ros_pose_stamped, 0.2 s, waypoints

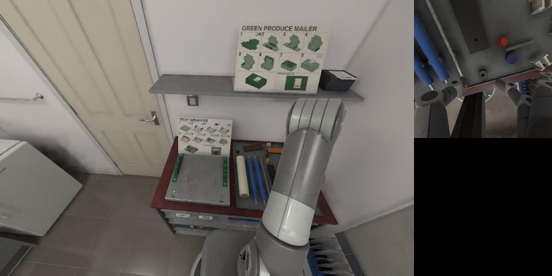R 386 -251 74, -1 0 -100, -34 -94 0, 60, tips 0 -46 176, 30 119 162, 0 37 178, -30 124 158. Base. Camera 22 165 891, 72 7 -69, 10 -99 0
pose: {position: {x: 0.3858, y: -0.2514, z: 0.0740}, orientation: {x: -0.985, y: 0.172, z: 0.003, w: 0.001}}
gripper: {position: 0.0601}
thumb: {thumb_x: 0.0000, thumb_y: -0.0461, thumb_z: 0.1763}
index: {index_x: 0.0303, index_y: 0.1193, index_z: 0.1617}
middle: {middle_x: 0.0000, middle_y: 0.0373, middle_z: 0.1783}
ring: {ring_x: -0.0303, ring_y: 0.1242, ring_z: 0.1575}
base: {forward: 0.0000, left: 0.0000, turn_left: 0.000}

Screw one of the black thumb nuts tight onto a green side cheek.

pose: {position: {x: 0.3862, y: -0.2510, z: 0.0680}, orientation: {x: -0.986, y: 0.167, z: -0.001, w: 0.001}}
gripper: {position: 0.0448}
thumb: {thumb_x: 0.0000, thumb_y: -0.0342, thumb_z: 0.1763}
index: {index_x: 0.0303, index_y: 0.1247, index_z: 0.1571}
middle: {middle_x: 0.0000, middle_y: 0.0324, middle_z: 0.1782}
ring: {ring_x: -0.0303, ring_y: 0.1256, ring_z: 0.1568}
